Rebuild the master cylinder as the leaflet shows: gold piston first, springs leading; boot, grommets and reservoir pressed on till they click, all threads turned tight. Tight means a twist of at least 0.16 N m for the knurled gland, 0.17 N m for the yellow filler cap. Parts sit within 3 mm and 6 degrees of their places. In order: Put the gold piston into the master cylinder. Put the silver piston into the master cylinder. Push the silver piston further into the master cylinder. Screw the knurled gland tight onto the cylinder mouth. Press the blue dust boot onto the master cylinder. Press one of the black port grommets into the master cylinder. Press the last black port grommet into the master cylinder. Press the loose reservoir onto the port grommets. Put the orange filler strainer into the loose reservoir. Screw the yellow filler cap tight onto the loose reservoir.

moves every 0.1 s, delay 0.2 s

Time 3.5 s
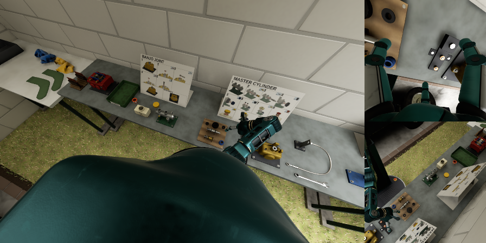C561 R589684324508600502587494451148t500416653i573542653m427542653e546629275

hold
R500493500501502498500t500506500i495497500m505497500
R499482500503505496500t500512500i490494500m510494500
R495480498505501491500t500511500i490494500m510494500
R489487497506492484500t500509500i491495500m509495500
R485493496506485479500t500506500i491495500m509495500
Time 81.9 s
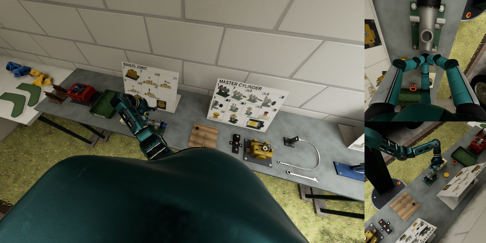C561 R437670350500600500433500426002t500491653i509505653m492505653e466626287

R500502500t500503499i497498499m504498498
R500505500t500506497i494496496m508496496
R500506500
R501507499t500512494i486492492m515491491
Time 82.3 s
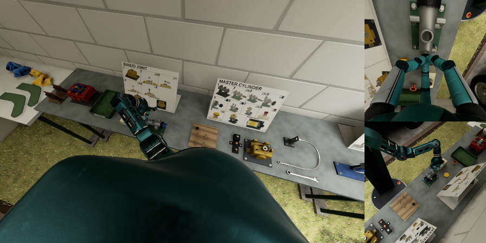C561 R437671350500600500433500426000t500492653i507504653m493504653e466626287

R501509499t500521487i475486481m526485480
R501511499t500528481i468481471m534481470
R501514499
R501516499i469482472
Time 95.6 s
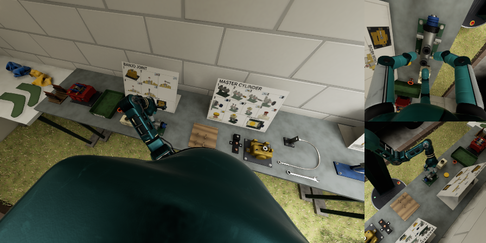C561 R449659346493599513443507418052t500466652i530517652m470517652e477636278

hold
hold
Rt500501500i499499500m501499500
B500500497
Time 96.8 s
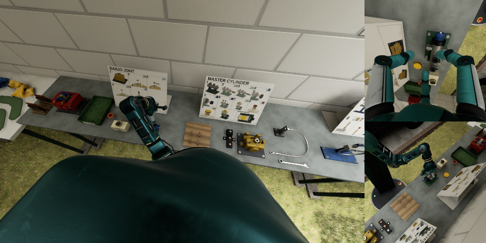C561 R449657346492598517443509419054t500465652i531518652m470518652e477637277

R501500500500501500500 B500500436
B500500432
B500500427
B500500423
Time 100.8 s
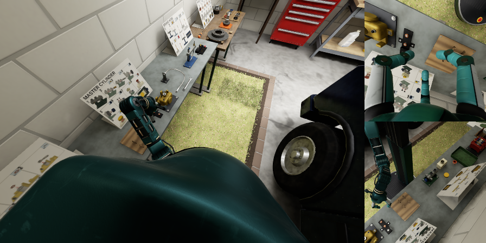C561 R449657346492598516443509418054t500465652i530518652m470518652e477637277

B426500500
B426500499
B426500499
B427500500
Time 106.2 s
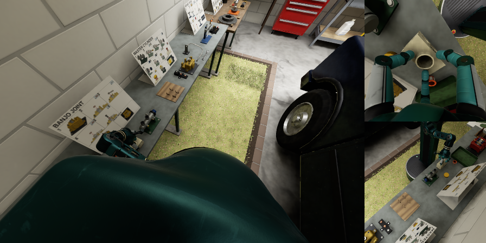C561 R421682308500600501485500401052t500466652i530517652m470517652e474642259

Rt500504500i496498500m504498500
Rt500504500i496498500m504498500
Rt500502500i496498500m504498500
Rt500503499i497498499m504498499
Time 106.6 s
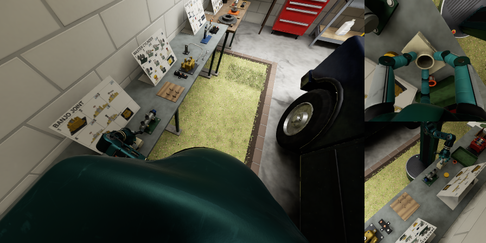C561 R421682308500600501485501401040t500472652i524514652m476514653e474642259

Rt500508496i490494495m511494495
Rt500514494i483490491m517490491
R500494500t500515494i482489491m519489490
R500484500i483490492
R502474502501500501500m518490491
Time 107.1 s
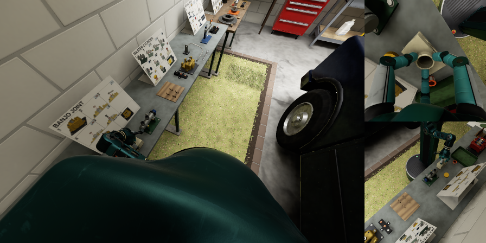C561 R421681308500600500485500401036t500473652i522513651m477513652e474641259

R505467506502500502500
R510461511503500504500
R515453517505500506500
R519449523506500506500
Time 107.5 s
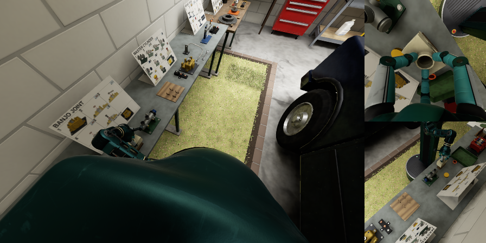C561 R423668311497600503485503401036t500473652i522513651m477513652e473641261

R520450529506500505500
R518461538
R515476549500500499500
R511494553497499495500
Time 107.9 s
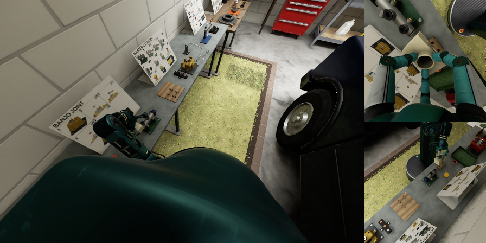C561 R430648324489599511484509402036t500473652i522513651m477513652e471638269

R507511550494499493500
R504518540493500493500
R503515528494500495500
R501509515
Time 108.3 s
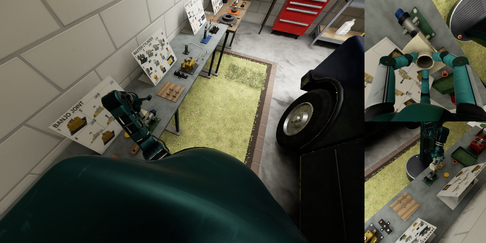C561 R434650344498600502486502401036t500473652i522513651m477513652e468630283

R500504505500500499500
hold
hold
R500501500
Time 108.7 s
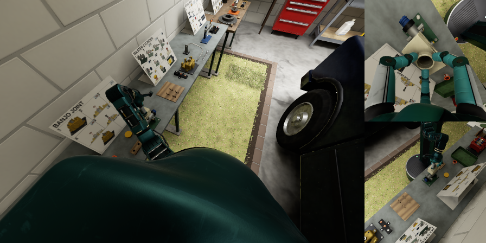C561 R435652348500600500486500401036t500473652i522513651m477513652e468628286

R500503500
R500505500
R500505499501501501500
R500505499
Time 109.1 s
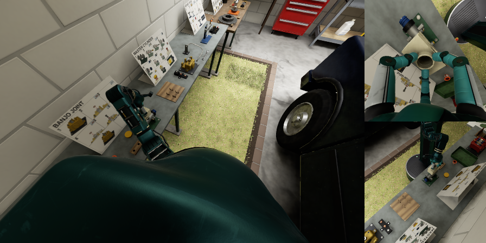C561 R435653348500600500486500401036t500473652i522513651m477513652e468628286

R500505500
R500506500501500500500
R500506500
R500505500
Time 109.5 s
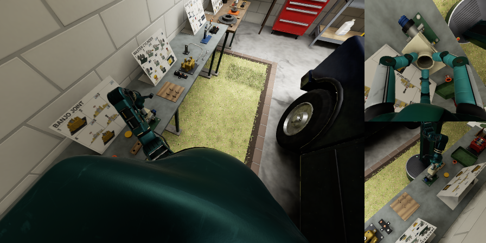C561 R435656348499600501485501401036t500473652i522513651m477513652e469630284

R500505500
R500506500
R500506500
R500505500i484490492m517489491
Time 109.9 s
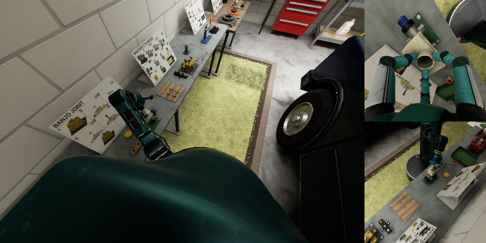C561 R435658348499600502485502401036t500473652i522513651m477513652e469630284

R500506499i484489492m517489491
R500508499i484489492m517489491
R500510499i484490493m517489492
R500512500i484490493m517489492
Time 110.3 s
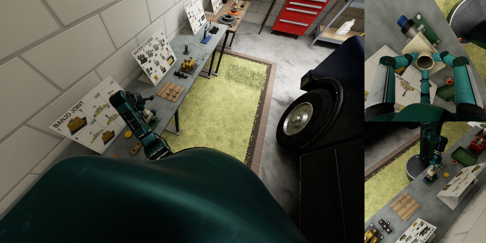C561 R434659348499600502485502401036t500473652i522513651m478513651e469631284

R500514500i484490493m517489492
R499501502500500500500
R499500501499500500500
hold
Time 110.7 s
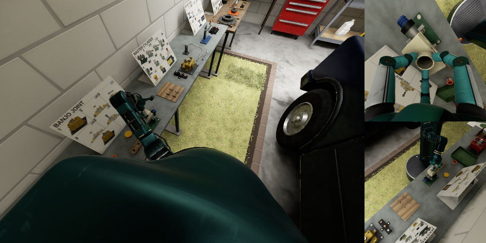C561 R434660349499600503485503401036t500473652i522513651m478513651e469631284

hold
Ri482490492
hold
R500502500t500511496i487492494m514492494
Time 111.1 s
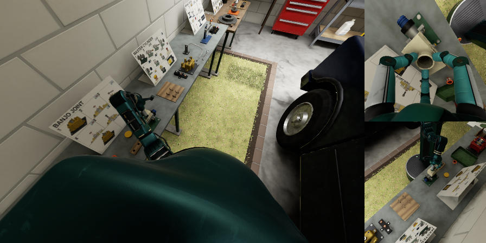C561 R434659348499600502485502401036t500473652i522513651m478513651e469631284

R500501499499500500500t500504499i495497498m505497498
Rt500499500i501500500m499500500
Rt500499500
Rt500498500i501501500m499501500
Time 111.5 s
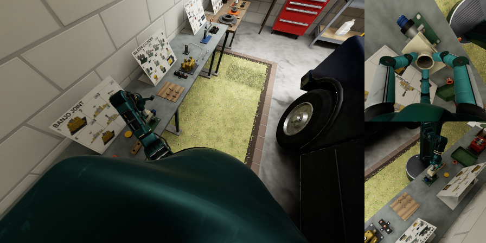C561 R435659348499600502485501401038t500472652i523513651m477514652e470631284

Rt500498500i502501500m498501500
Rt500496500i504502500m496502500
R500501500m497502500
Ri504502500
Rm498501500
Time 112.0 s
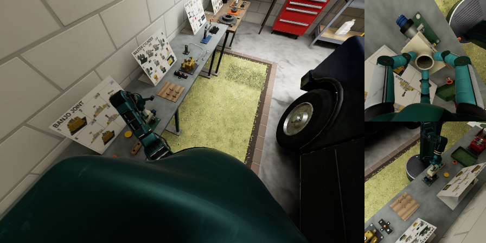C561 R435659348499600501485501401045t500468652i526515651m474515651e470631283

R500499500
R501490500i500500501
R501479500t500501500
R500470501t500499500i500500501m499501501
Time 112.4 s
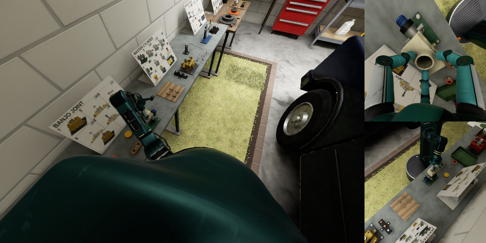C561 R435659348499600501485501401049t500467652i528516651m472516651e470631283

R498467498501500500500i501500500
R491469487504502505500
R482477473508504510500i501501500m499500500
R474493460512505514500
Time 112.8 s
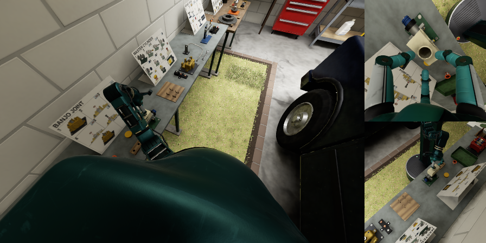C561 R433645346496600504484504401050t500466652i529517652m471517652e466628285

R469509452512506516500
R467519451509507515500
R467522453504506512500
R467525455499505507500
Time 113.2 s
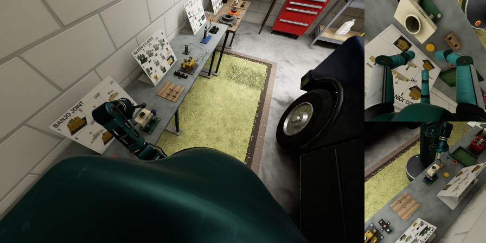C561 R420646328476595522473515405051t500466652i529517652m471517652e469637269

R467528457495505503500
R468533459492504498500
R470537461491504494500
R473541464490503490500
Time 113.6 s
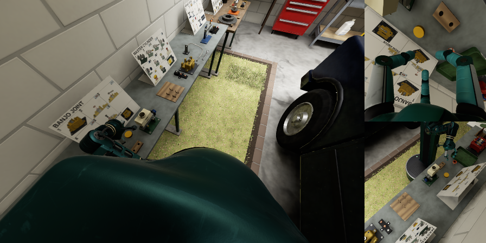C561 R406658309473594519465509407051t500466652i529517652m471517652e467639258

R475543467490503487500
R477541471490503487500
R479537475491502488500
R485528481493501491500
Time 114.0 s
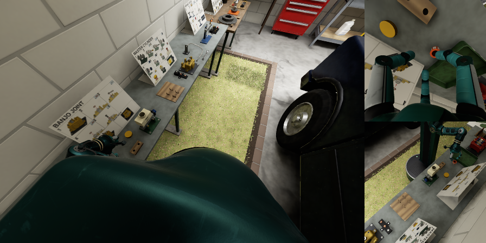C561 R396676294490599507461502408051t500466652i529517652m471517652e456634256

R491519487495501494500
R496509493
R499502498
R500500500500500500500
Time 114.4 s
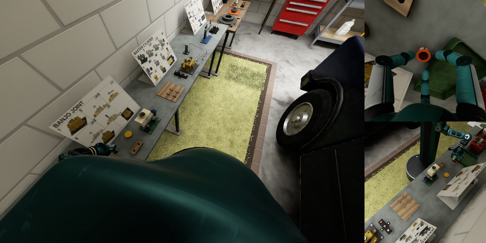C561 R391685288501600499460499408051t500466652i529517652m471517652e448627257

hold
R500500500
R500501500
R499507502
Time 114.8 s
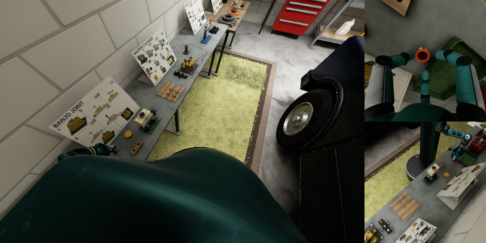C561 R391685288500600499460499408051t500466652i529517652m471517652e448627256

R498513504
R498516504
R499516502
R500515500
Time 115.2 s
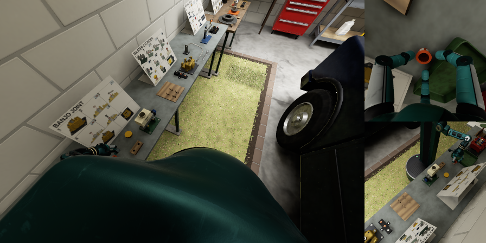C561 R390689289501600499460499408051t500466652i529517652m471517652e447626257

R500513500
R500507500
R501502500
hold
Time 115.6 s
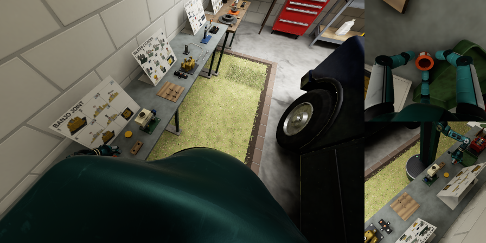C561 R390695289501600499460499408051t500466652i529517652m471517652e446625258

hold
Rt500502500i498499500m502499500
Rt500504500i496498500m504498500
hold
Rt500504500i496498500m504498500
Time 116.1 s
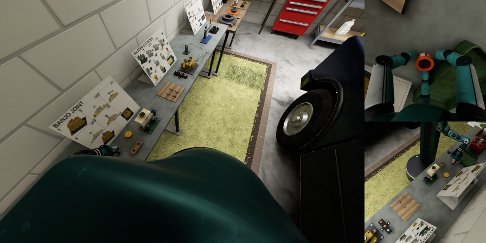C561 R390695289501600499460499408049t500467652i528516652m471517652e446625257

Rt500504500i496498500m504498500
Rt500504500i496498500m504498500
Rt500504500i496498500m504498500
Rt500504500i496498500m504498500
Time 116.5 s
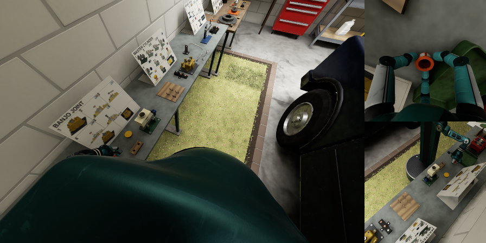C561 R390695289501600499460499408038t500473652i524514652m476514652e446626257

Rt500504500i496498500m504498500
Rt500504500i496498500m504498500
Rt500501500i497499499m503498499
Rt500504498i493496497m507496497
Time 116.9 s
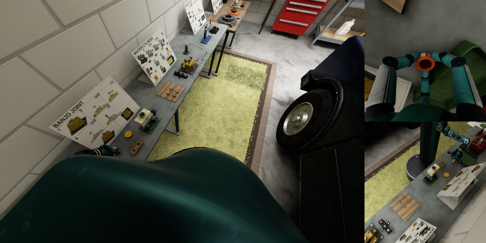C561 R390695289501600499460499408031t500476652i521512653m479512653e446626257

R500498500t500506497i492495495m509495495
R500490500i492496496m508495496
R500481500t500505498
R500473499m507496497
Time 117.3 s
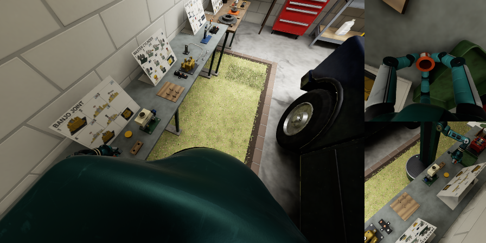C561 R390694289500600499460499408029t500477652i519511652m480511652e446626257

R501467500
R506460506502500503500
R512455514505499507500
R521458524508499512500
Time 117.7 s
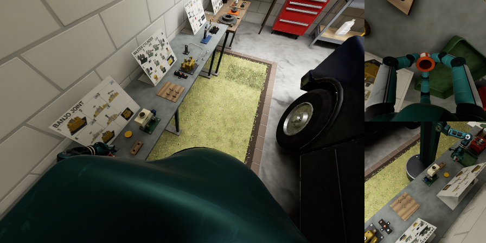C561 R391679290498600501460500408029t500477652i519511652m480511652e449628257

R528463533511499516500
R532466537512499516500
R532467539511499513500
R531470540510498508500
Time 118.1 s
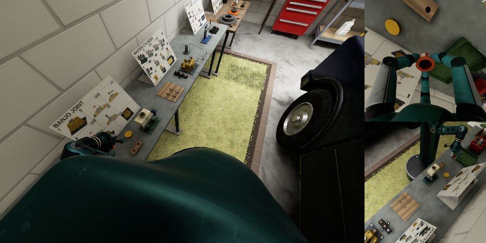C561 R399664301480597512461504408029t500477652i519511652m480511652e459635258

R531472541508498504500
R531474542505498499500
R532478543502498494500
R533486546497498490500
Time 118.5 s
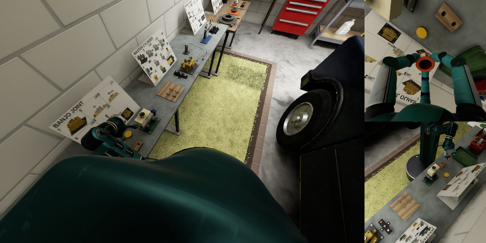C561 R412651318470592523463511408029t500477652i519511652m480511652e469639261

R533495547491497486500
R530502544487497484500
R526505538487497485500
R520505528490497488500
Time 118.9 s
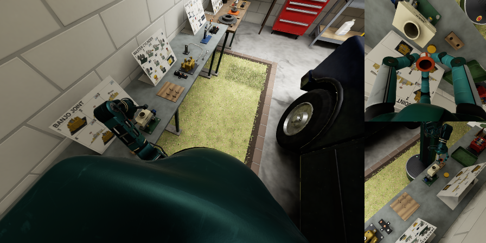C561 R428647339487599512469507405029t500477652i519511652m480511652e467632279

R513503518493498492500
R507501508
R502500502
hold
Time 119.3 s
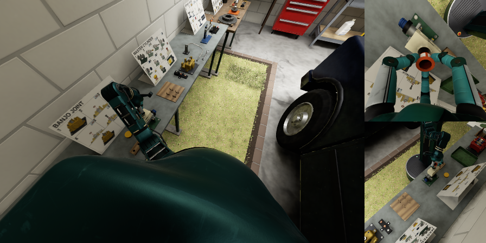C561 R435649348500600500473500404029t500477652i519511652m480511652e466626287

hold
R500500500
R500501500
R500506501498500500500
R500511501497500501500
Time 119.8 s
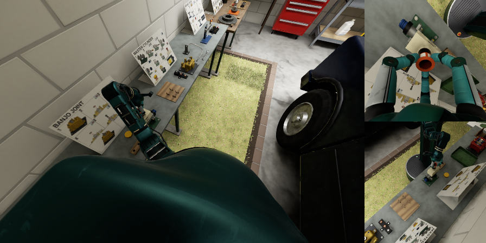C561 R435649348500600500473500404029t500477652i519511652m480511652e466626287

R501512501
R501511500
R500509500
R499508500
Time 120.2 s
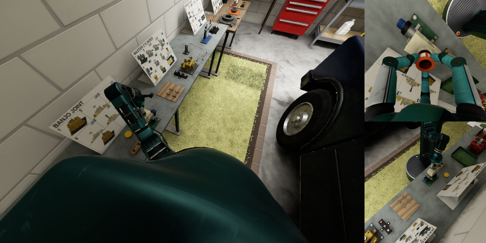C561 R435653348499600498473497404029t500477652i519511652m480511652e467627287

R500505500
Ri494495497
hold
hold
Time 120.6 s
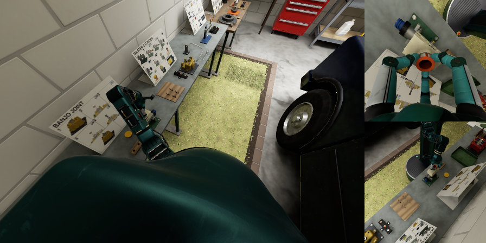C561 R435656348499600498473497404029t500477652i519511652m480511652e468628287

Rt500503499i497498499m503498499
Rt500499500i499500500m501500500
Ri501500500m499500500
Rt500498500i501501500m499501500
Rt500498500i502501500m498501500
Rt500497500i502501500m498501500
Rt500492500i507504500m492504500
Rt500488500i512507500m488507500
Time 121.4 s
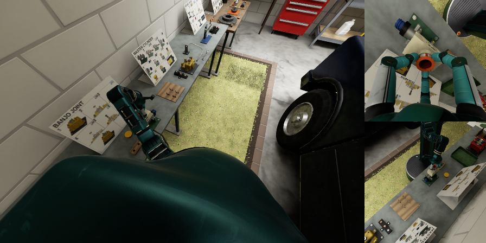C561 R435656348499600498473498404033t500475652i521512652m478512652e468628286

Rt500490500
Rt500494500
hold
hold
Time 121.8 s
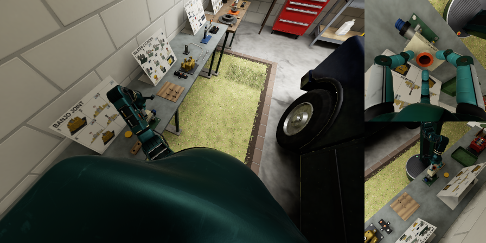C561 R435656348499600498473498404059t500462652i532519652m467519653e468628286

R500495499
R499485499
R495476494503496501500
R489471485508491504500
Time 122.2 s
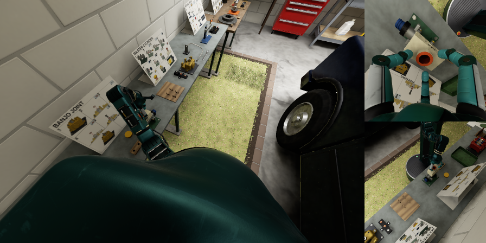C561 R435653348499600498473498404062t500461652i534520652m466520653e467627287

R481475476512485505500
R474483471513479506500
R468501472510477504500
R464524478504477500500
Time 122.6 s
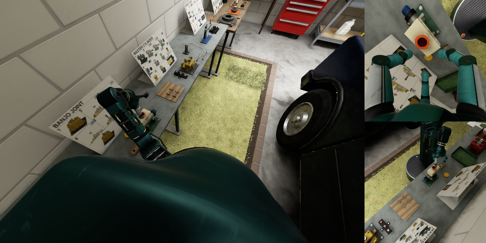C561 R427643340491599512493512401062t500461652i534520652m466520653e466631280

R462540486498479496500
R461546492494482493500
R464549495492485492500
R471552497492488492500
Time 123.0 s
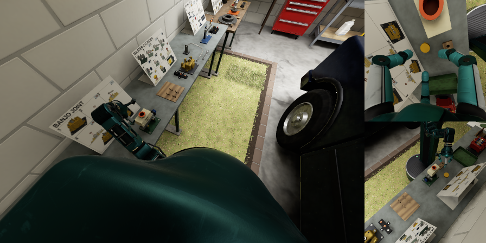C561 R411657332492599509524511404062t500461652i534520652m466520652e465633274

R481553498494493495500
R491550499497497498500
R498541500
R501531500
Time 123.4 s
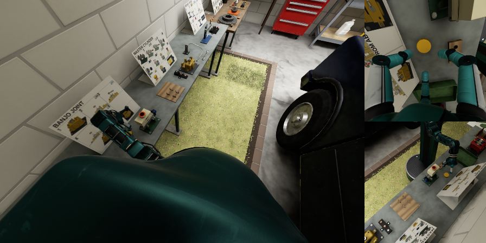C561 R403679331501600500536499407062t500461652i534520652m466520652e461630275

R502519500
hold
R500501501
hold
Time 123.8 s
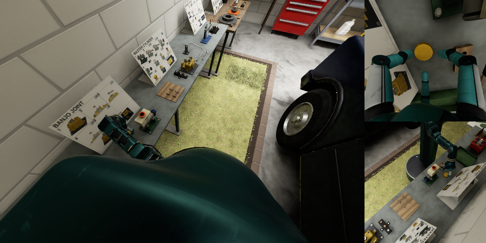C561 R403688331500600500536500407062t500461652i534520652m466520653e461631274

hold
R500507502
R500514504
R500516503
R500516502501499500500
